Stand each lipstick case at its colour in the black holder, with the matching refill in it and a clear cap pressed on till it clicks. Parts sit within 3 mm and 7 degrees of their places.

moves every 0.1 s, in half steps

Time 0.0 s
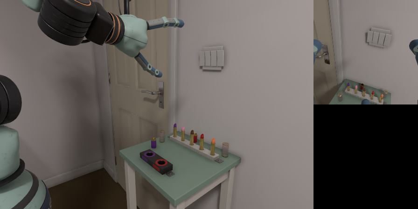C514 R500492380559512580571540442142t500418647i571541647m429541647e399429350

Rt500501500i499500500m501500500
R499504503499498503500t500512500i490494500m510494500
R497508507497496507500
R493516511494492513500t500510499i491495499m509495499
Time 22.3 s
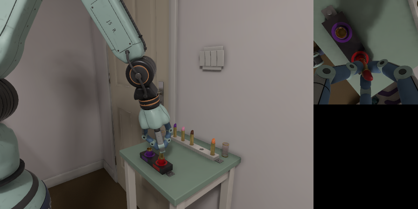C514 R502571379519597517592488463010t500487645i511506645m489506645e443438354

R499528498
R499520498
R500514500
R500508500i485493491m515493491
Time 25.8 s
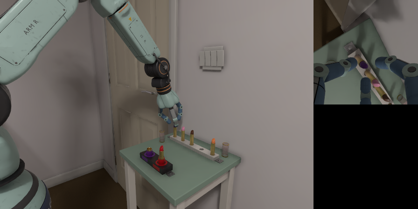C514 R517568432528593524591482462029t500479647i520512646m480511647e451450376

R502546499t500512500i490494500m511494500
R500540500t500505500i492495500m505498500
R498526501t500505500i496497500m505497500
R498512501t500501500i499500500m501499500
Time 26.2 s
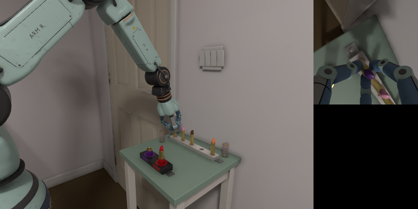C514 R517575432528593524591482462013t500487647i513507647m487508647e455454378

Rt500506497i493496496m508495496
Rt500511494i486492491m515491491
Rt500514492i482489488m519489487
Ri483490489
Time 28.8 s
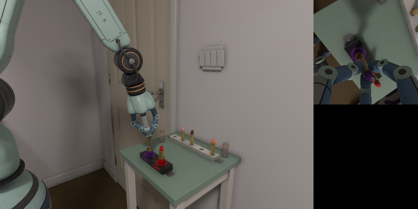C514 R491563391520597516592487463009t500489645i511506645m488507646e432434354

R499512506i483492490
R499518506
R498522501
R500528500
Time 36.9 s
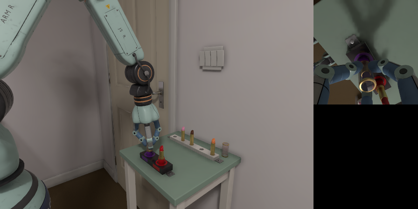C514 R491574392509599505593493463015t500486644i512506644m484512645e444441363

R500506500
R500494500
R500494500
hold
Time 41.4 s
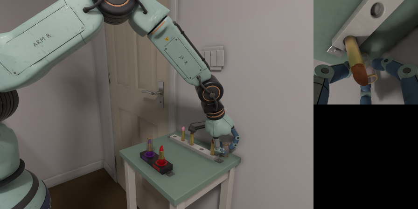C514 R560580396535591524555460573022t500483647i517510647m483510647e476467363

R500488500t500511494i485492492m515491492
R500472500t500519489i476486484m524486484
R500446500t500520488i474486482m526486482
R496426498t500519489i475487483m525487483
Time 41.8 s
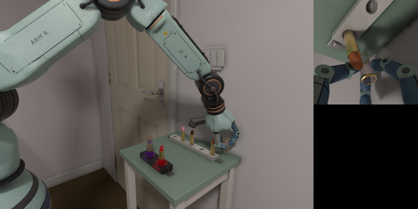C514 R560574396535591524555460573017t500485645i516508645m485508645e473463363

R476416492498500504500
R451422486496500505500t500518490
R429440481495500508500
R414458476495500508500
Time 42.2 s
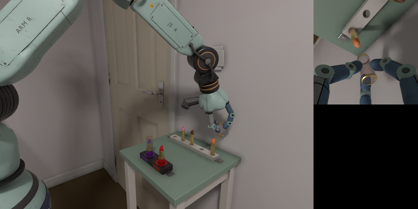C514 R550558393532592522556463574017t500485645i516508645m485508645e462451359

R408474473494500509500
R404484471495500510500
R402490472495500510500
R400494473494500509500
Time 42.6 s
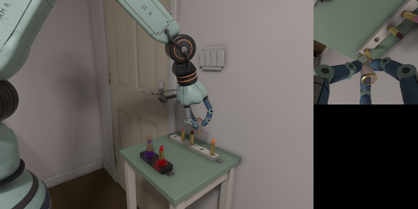C514 R530553387527595518558469575017t500485645i516508645m485508645e448441356

R400498473494500509500
R402500472495498510500
R408506473
R421512476497500507500i474489483
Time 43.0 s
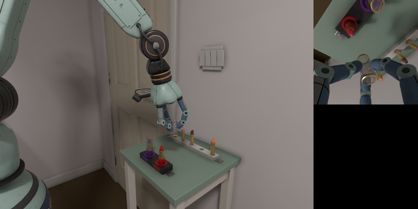C514 R509553381522596515559474576017t500485645i516508645m485508645e434435352

R446518485
R471518492498500504500
R489512497
hold
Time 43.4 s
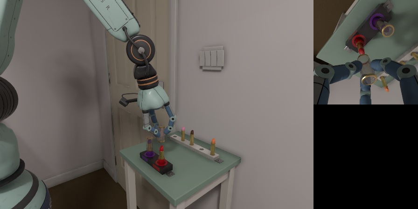C514 R501556378520597514560477576017t500485645i515508645m485508645e431433351

R500502500
hold
hold
hold
R501508497503500498500
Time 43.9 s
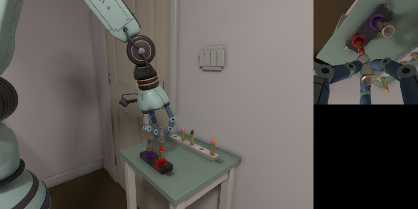C514 R501557378520597513560477577017t500485645i515508645m485508645e432434351

R501518494508500497500
R501526494
R502530499502500499500
R500534500
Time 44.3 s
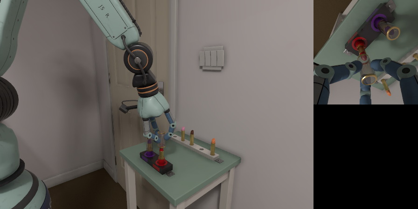C514 R501562378521596517560474576017t500485645i515508645m485508645e435435352

R498536501
R500532500m526488483
R500528500
R499524498
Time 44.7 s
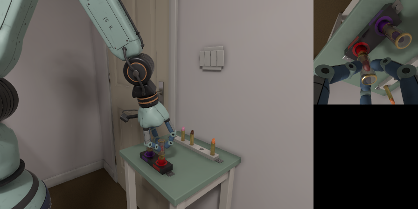C514 R501569378521596517560474576017t500485645i515508645m485509645e441437354

R500520500
R500518500
R500518500
R501522502
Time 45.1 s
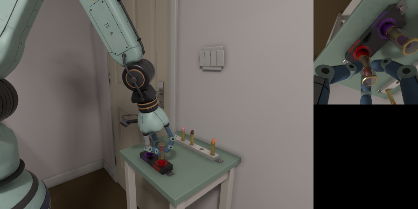C514 R501572378521596517560473576017t500487644i515510645m485509645e444439354

R502526503i476485484m524485483
R502526503
hold
R501508502
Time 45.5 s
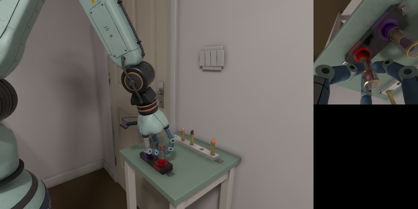C514 R501573378522596518559473576016t500489642i514512644m484510645e445439355

R501496502
R503496501
hold
hold
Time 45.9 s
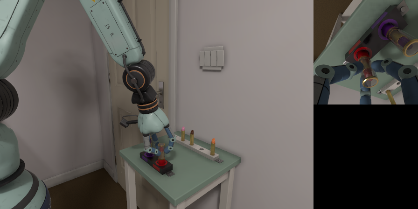C514 R501572378521596517560474576016t500487644i515510644m484509645e444439355

R501498502t500513493i481489489m520490488
Rt500504498i493496497m507496497
Rt500499500i501500500m499500500
R503496501t500497500i503501500m498501500
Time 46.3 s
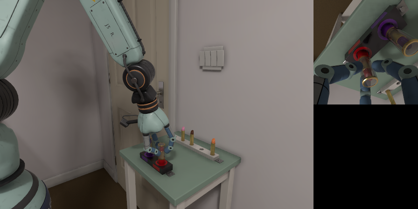C514 R501572378521596517560474576019t500486644i515511645m483509646e444439355

R501486502t500496500i504502500m496502500
R500474500t500479502i516508501m485509500
R496452498501500497500t500477502i518509501m484510500
R491430496501500494500i513506501m488508500
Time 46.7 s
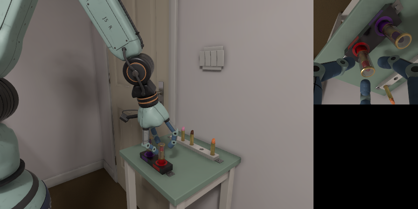C514 R501566378522596517560473576050t500468646i528517646m471516646e438436353

R476418492503500486500
R460416485507502477500
R457418484508502476500
R465426486506500480500
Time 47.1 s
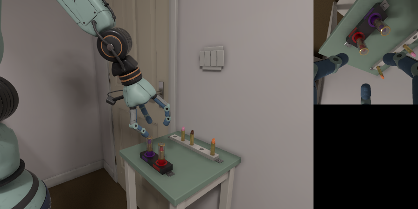C514 R494548375536591521555461574063t500461646i534520646m466520646e414429345

R480448491504500488500
R493468497501500494500
R500484500
R500494500
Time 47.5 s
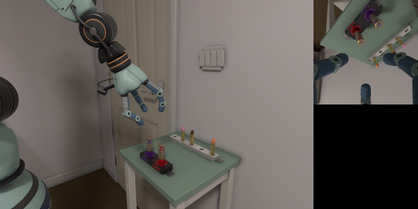C514 R492540374541588523553457573063t500461646i534520646m466520646e403429341

hold
hold
hold
hold
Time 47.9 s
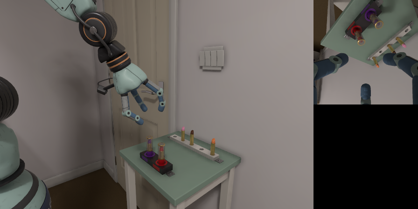C514 R492540374541588523553457573063t500461646i534520646m466520646e403429341

hold
hold
hold
hold
